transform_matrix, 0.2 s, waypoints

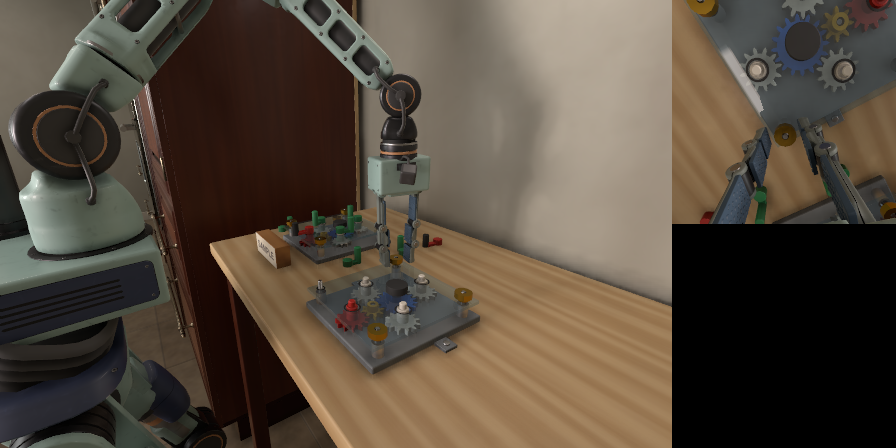R 491 -142 64, 0 0 -100, -95 31 0, 37. Base. Camera 61 -583 332, 52 79 -32, 82 -56 -4
matrix: -0.311 -0.951 0.002 0.491 -0.951 0.311 0.000 -0.142 0.000 -0.002 -1.000 0.064; gripper: 0.037
base: 0.000 0.000 0.000

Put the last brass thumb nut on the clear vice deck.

matrix: -0.302 -0.953 0.002 0.491 -0.953 0.302 0.000 -0.142 0.000 -0.002 -1.000 0.071; gripper: 0.054
